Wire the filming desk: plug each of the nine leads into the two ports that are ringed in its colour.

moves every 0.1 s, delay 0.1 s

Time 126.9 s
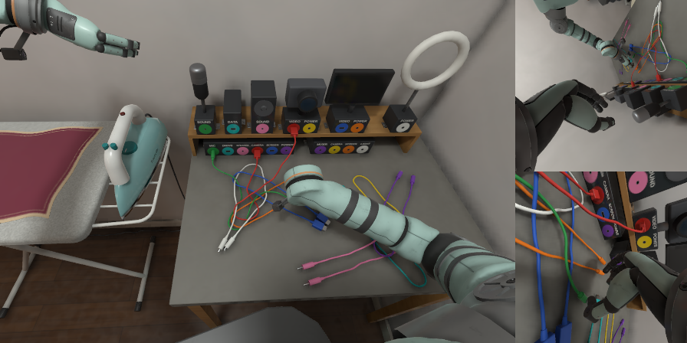C552 R546639347542591505490499600027t513512591i513565592m505536562e599603289 L445555369545553571416500554020t513477605i518445605m504444605e408550283 E481546

R504491490501477506500t502510500i501495500
R504492490501476506500t501507500i501495500
R503498490501479505500t500502500i500499499
R502503492500483505500t499496499i500496499m500500499
R502506495500489503500t499496500i500498500m500500501
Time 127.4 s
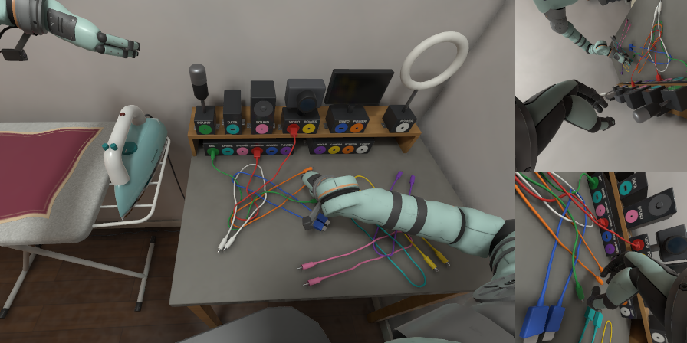C552 R547638343528594522453494588012t514522591i514558591m505536562e616587287 L445556369545553571416500554020t513477605i518445605m504444605e408551283 E481546

R501507498500495501500t500502500i500498501m500500501
R500505499
Rt500502500i500499500
Rt501501499i501496499m500500499
Rt500501500i500499500
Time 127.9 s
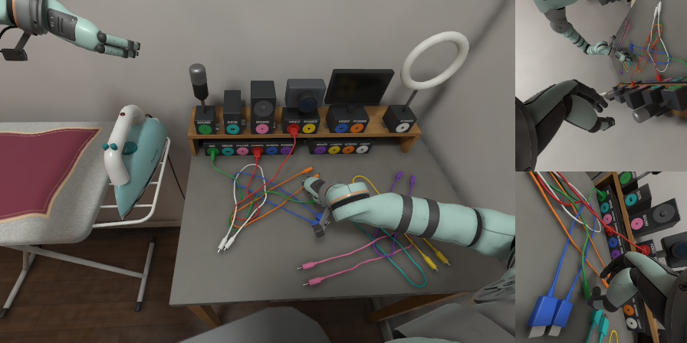C552 R547641342524594523446493584010t514523590i515555592m505536563e617586286 L445556369545554571416500554020t513477605i518445605m504444605e408550283 E481546

Ri500498499
R500502499t500501500i500501500
R500507499500501500500i500501500
R500512499
R499515499500501500500
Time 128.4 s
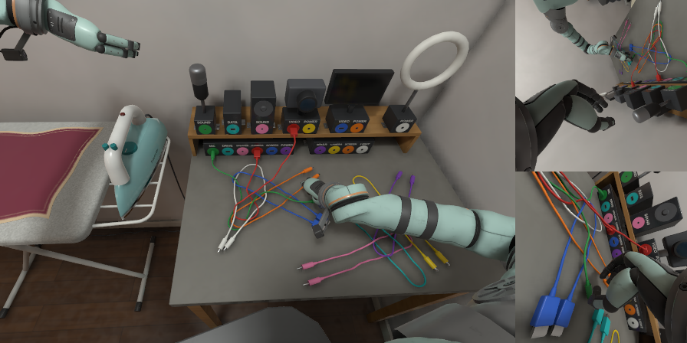C552 R547644342525594523447493585009t514524590i515554591m505536562e616588285 L445556369545554571416500554020t513477605i518445605m504444605e408550283 E481546

R499512499
R500507499
R500502499
hold
hold
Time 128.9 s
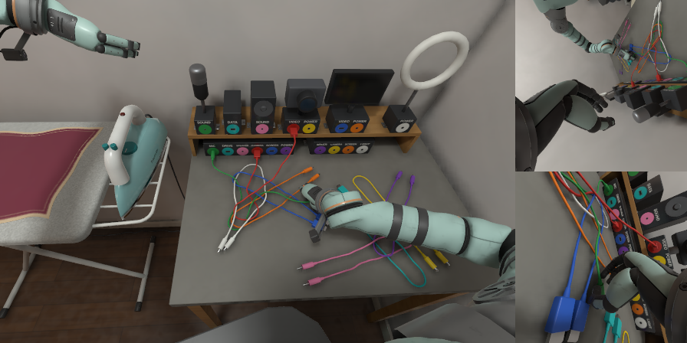C552 R547648342525594523448493585009t514524590i515554591m505536562e615590284 L445556369545554571416500554020t513477605i518445605m504444605e408550283 E481546

Rt500505500i500495500
hold
Ri500495500
Ri500495500
Ri500495500m500500501
Rt500497500i500499500
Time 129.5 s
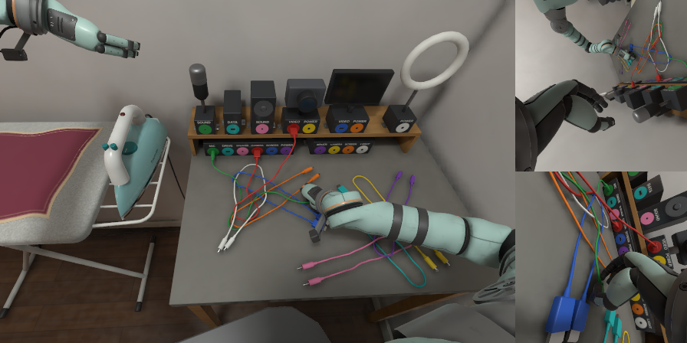C552 R547648342525594523448493585001t514529590i515548592m505536562e615590284 L445556369545554571416500554020t513477605i518445605m504444605e408550283 E481546

Rt501499499i501499498m500501500
Rt501502498i501497497m500500497
R499497499t501506498i501494497
R499494498m500500497
R500487499m500500497
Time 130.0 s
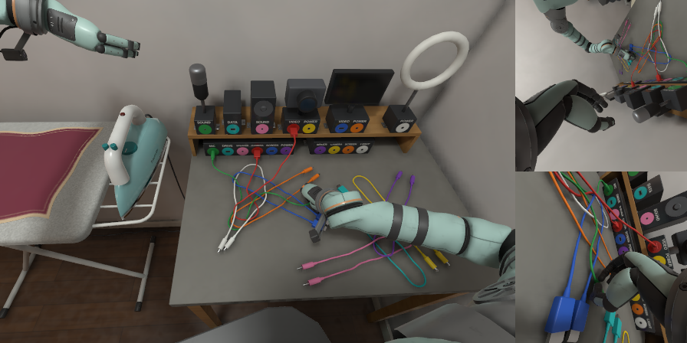C552 R547648342525594523448493585000t515531589i516544589m505536560e615590284 L445556369545554571416500554020t513477605i518445605m504444605e408550283 E481546

R500478499t500502499i500498500
R500476498t499502502i500500502m500500504e504488507
R500481499t499502502i500500502e503490507
R499490499t500503501
Rt500502500i500501500
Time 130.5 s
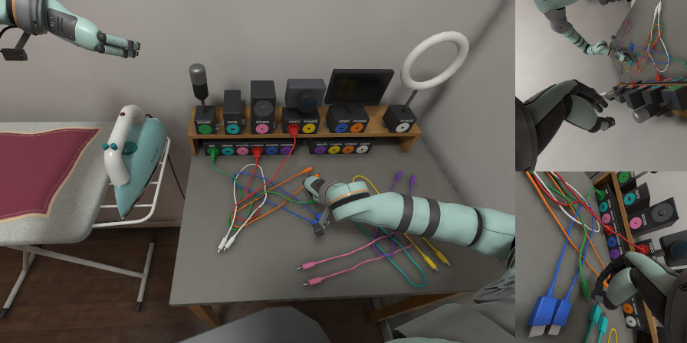C552 R547639342525594523448493585000t515533591i516543591m505536562e617585286 L445555369545554571416500554020t513477605i518445605m504444605e408550283 E481546

Rt500502499i500498499m500501500
R500499499500499500500t500501499i500498499m500500499
R499501500500497500500t500497500i499502500
R498504500500495500500t500492500i499509500m500500501
R498505501500494500500t500490501i499512500
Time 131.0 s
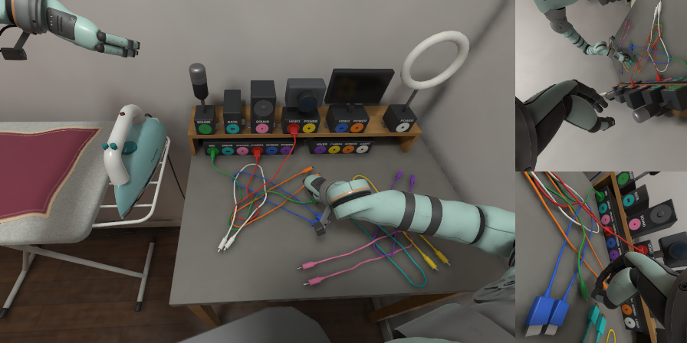C552 R547639342524594523445493583000t514532590i516545591m505536561e618585286 L445555369545553571416500554020t513477605i518445605m504444605e408550283 E481546

R499503501500495501500t500492500i499509500
R499500500500497501500t500496500
hold
hold
R499503499
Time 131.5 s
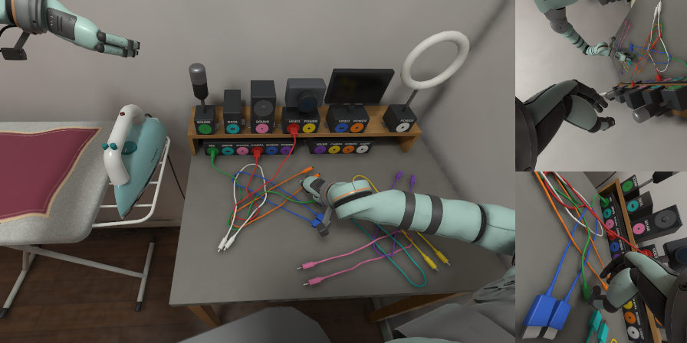C552 R546641343522595524440493580010t514524591i515555591m505537563e618584286 L445555369545554571416500554020t513477605i518445605m504444605e408550283 E481546

R499509498500499500500
R500513498
R499514499
R499511499
R500507499
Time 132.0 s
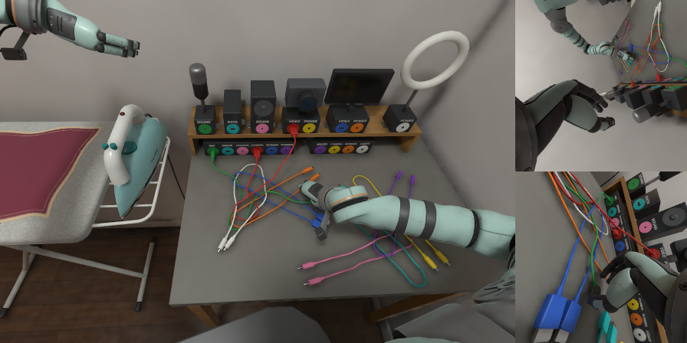C552 R546648343522595525439493579010t514523591i515555591m505537563e617587285 L445555369545554571416500554020t513477605i518445605m504444605e408550283 E481546

R500503499
hold
hold
Rt500503500i500498500
Rt500505500i500495500
hold
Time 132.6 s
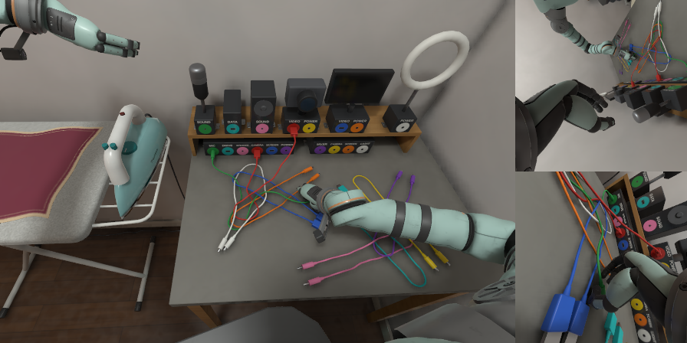C552 R546649343521595525439493579006t515527591i515552591m505537563e616588285 L445555369545554571416500554020t513477605i518445605m504444605e408550283 E481546

Ri500495500
Ri500495500
Rt500501500i501495500
Rt500502500i501495500
Rt500503500i501495500
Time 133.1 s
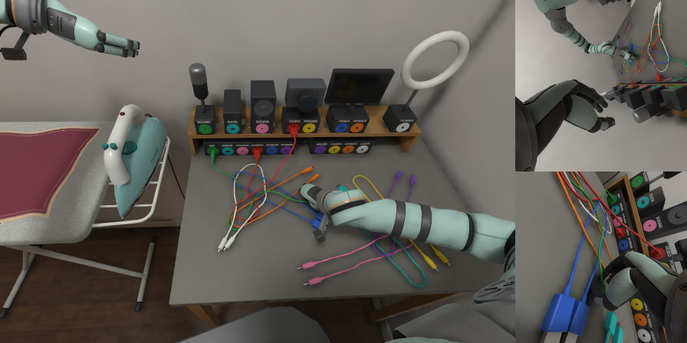C552 R546649343521595525439493579000t515529591i516546592m505537563e616588285 L445555369545554571416500554020t513477605i518445605m504444605e408550283 E481546

Rt500504500i500498500
Rt500501499i500498499
Rt500504498i500496498m500500498
Rt501505497i501494497m500500497
hold
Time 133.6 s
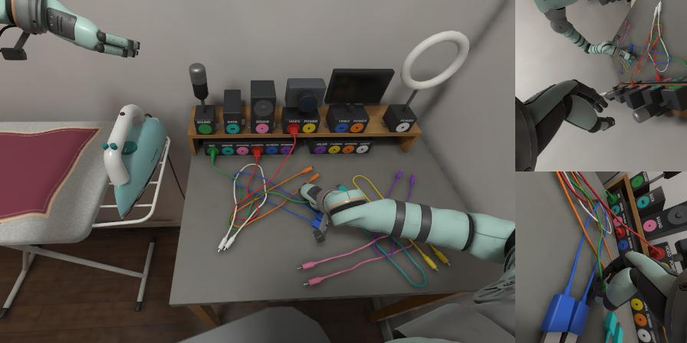C552 R546649343521595525439493579000t515531590i516544592m505537561e616588285 L445555369545554571416500554020t513477605i518445605m504444605e408550283 E481546

R500495499i501495497m500500497
R500490499t501504498i501496498m500500497
R499482498
R499477499t500505498m500500497
R500478499i500496497
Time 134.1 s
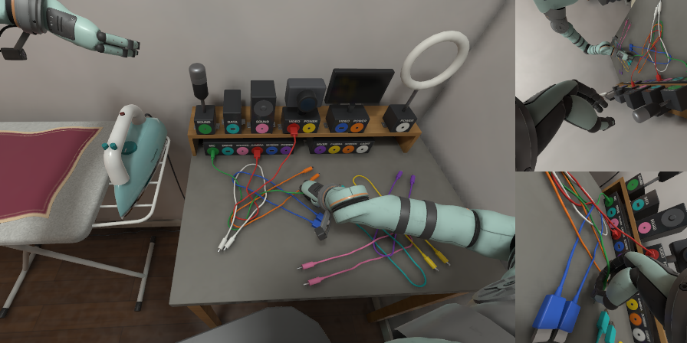C552 R546642343521594525439493579000t515533590i517541591m506537557e618585286 L445555369545553571416500554020t513477605i518445605m504444605e408550283 E481546

R500484498m500500498
R500491499i501495497m500500498
Rm500500498
R500498499m500501498
hold
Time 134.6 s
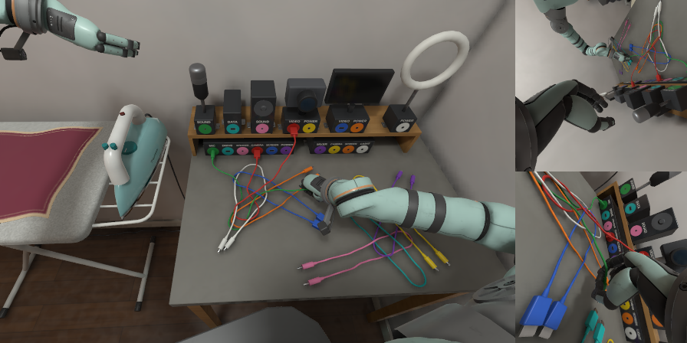C552 R546638343521595525439493579000t514533590i519541591m506537553e619583287 L445555369545554571416500554020t513477605i518445605m504444605e408550283 E481546

Rt501505498
hold
hold
R499502500501504498500
R499507502500509496500
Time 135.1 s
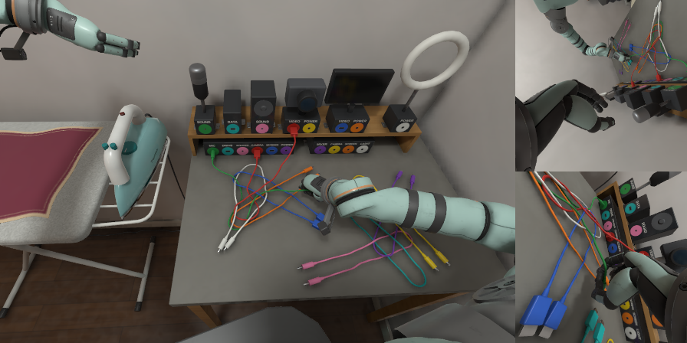C552 R546639343523594524441493581000t515533590i519541591m506538553e618584287 L445555369545554571416500554020t513477605i518445605m504444605e408550283 E481546

R500513504500515494500e479526505
R500518505500519492500
R499516503500518492500
R498511502500514494500
R499506500500508496500
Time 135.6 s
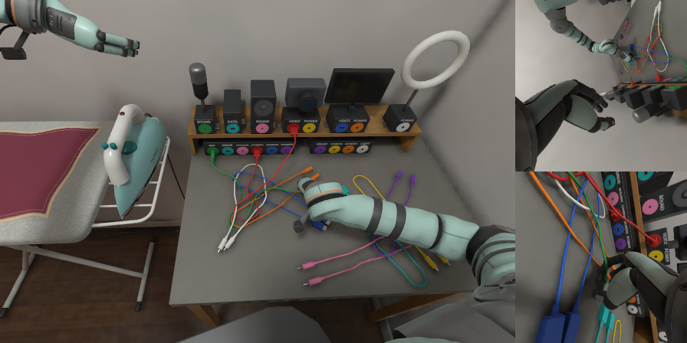C552 R547648345541590514468500595000t515533590i519541591m506538553e605599287 L445555369545554571416500554020t513477605i518445605m504444605e408550283 E481546

R500501499
Rt501504498i498497498m500500499
Rt500502499i497499499m500500501
Rm500499502
Ri500498499m500499503
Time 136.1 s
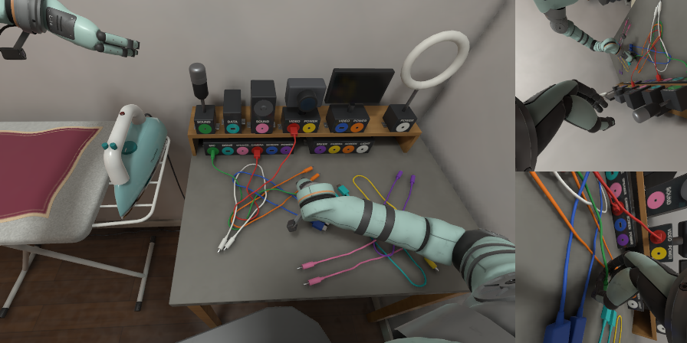C552 R547648345542590513469500595000t514533590i516542591m506537554e604600287 L445555369545554571416500554020t513477605i518445605m504444605e408550283 E481546

Rt500499501i500501500
Rt499489504i498512503m500499503
Rt499480504i497524503m500500505
Rt499476502i497526502m500500505
Rm500500505
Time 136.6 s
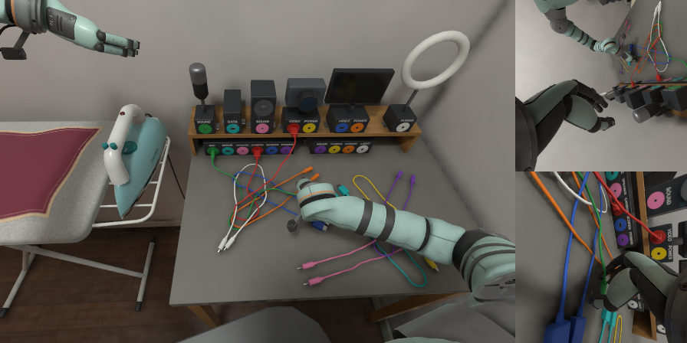C552 R547648345542590513469500595022t513516594i513563595m506536559e604600287 L445555369545553571416500554020t513477605i518445605m504444605e408550283 E481546

Ri499508499
Ri500503499
hold
R500496499
R500492499
R500487499
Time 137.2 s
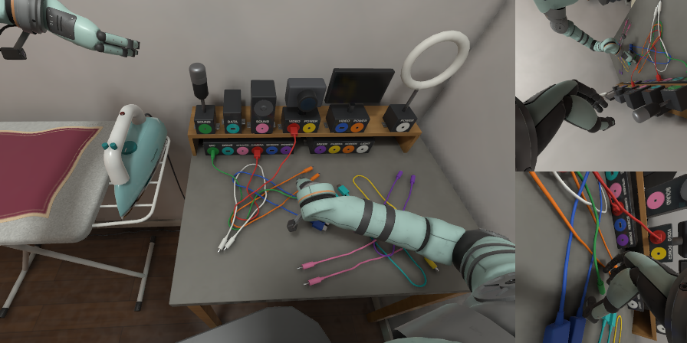C552 R547647345542590513469500595034t513507593i513572594m506536562e604600287 L445555369545553571416500554020t513477605i518445605m504444605e408550283 E481546

R500481500
R500480499
R500484499
R500490499
R500495499
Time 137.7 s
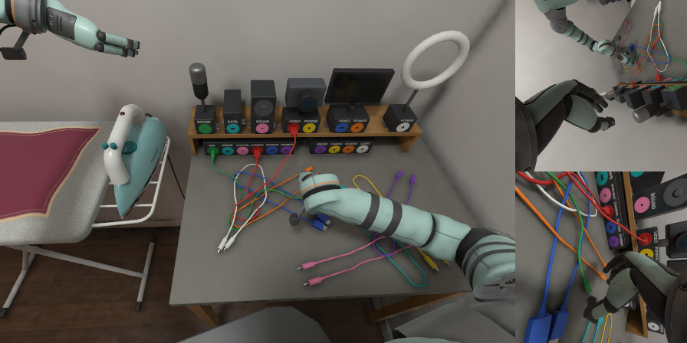C552 R547639345542590513469500595034t513507593i513572594m506536562e605599288 L445555369545553571416500554020t513477605i518445605m504444605e408550283 E481546

hold
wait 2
Rt500499502i500502503
Rt500495508i499508509
Rt501488510i499514510
Rt501485508i500511507
